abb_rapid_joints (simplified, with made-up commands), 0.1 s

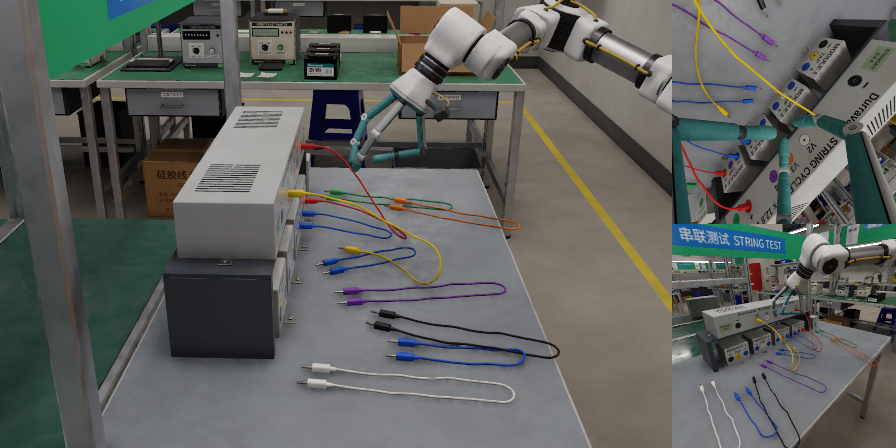R joints 127 45 -107 112 78 -67 61, 746 -157 1013, 57 9 -81, 80 14 58, 25, tips 0 -16 168, 17 10 199, -17 10 199. Torso joints 222. Base. Camera 736 1152 1460, 4 -92 -40, -100 -4 0
MoveAbsJ [127.1,45.4,-107.4,111.6,77.7,-66.5,60.7], v10, fine, tool0;
g_MoveTo 24.6;
Set_thumb [0.0,-16.4,167.6];
Set_index [17.0,10.2,199.2];
Set_middle [-17.2,9.9,199.2];
Set_torso [222.3];
Set_base [0.0,0.0,0.0];

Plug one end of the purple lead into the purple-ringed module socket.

MoveAbsJ [127.1,40.4,-106.6,113.8,77.2,-66.9,66.9], v300, fine, tool0;
g_MoveTo 24.8;
Set_thumb [0.0,-16.2,167.8];
Set_index [17.1,10.4,199.2];
Set_middle [-17.8,9.8,199.4];
Set_torso [223.7];
Set_base [0.1,0.1,0.0];
